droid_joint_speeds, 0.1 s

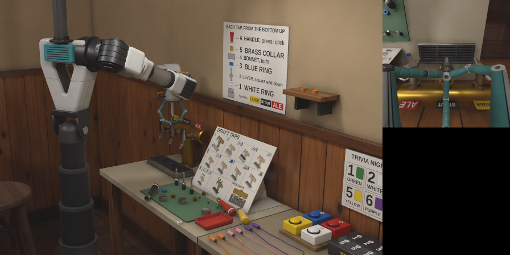R joints 62 23 -69 79 63 -94 22, 653 -118 214, 0 0 -100, 88 48 0, 16, tips 0 -14 167, 13 7 167, -12 7 167. Torso joints 528. Base. Camera -1595 -1310 882, 87 42 -25, 43 -90 0

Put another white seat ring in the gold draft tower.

[-0.02, -0.01, -0.01, -0.03, -0.02, 0.03, -0.01, 1.00, 0.000, 0.000, 0.000, 0.000, 0.000, 0.000, 0.000, 0.000, 0.000, 0.000, 0.000, 0.000, 0.00]
